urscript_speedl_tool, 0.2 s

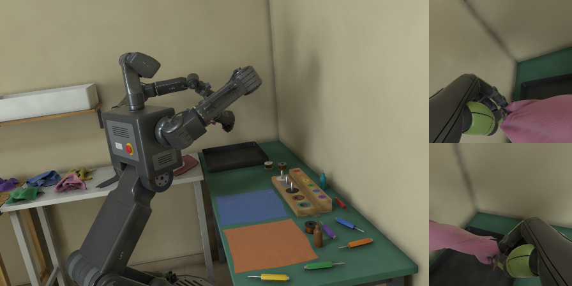R -2 424 1707, -14 71 69, 97 -4 23, 0, tips 16 46 123, 22 53 126, 3 45 125, -13 47 122, -28 49 109. L -30 399 1926, 8 100 5, -80 9 -59, 0, tips 17 -50 121, 24 -58 126, 3 -53 125, -13 -49 122, -27 -50 109. Base. Camera 663, -4 29 96, 99 12 0

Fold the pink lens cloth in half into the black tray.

speedl(in_tool([0.038, -0.021, -0.024, 0.16, -0.14, -0.11]), a=5) # right
rq_move(254) # right
set_thumb([0.000, 0.000, 0.000]) # right
set_index([0.000, 0.000, 0.000]) # right
set_middle([0.000, 0.000, 0.000]) # right
set_ring([0.000, 0.000, 0.000]) # right
set_little([0.000, 0.000, 0.000]) # right
speedl(in_tool([-0.023, 0.013, 0.046, -0.04, -0.01, 0.19]), a=5) # left
rq_move(255) # left
set_thumb([0.000, 0.000, 0.000]) # left
set_index([0.000, 0.000, 0.000]) # left
set_middle([0.000, 0.000, 0.000]) # left
set_ring([0.000, 0.000, 0.000]) # left
set_little([0.000, 0.000, 0.000]) # left
set_base([0.000, 0.000, 0.00])
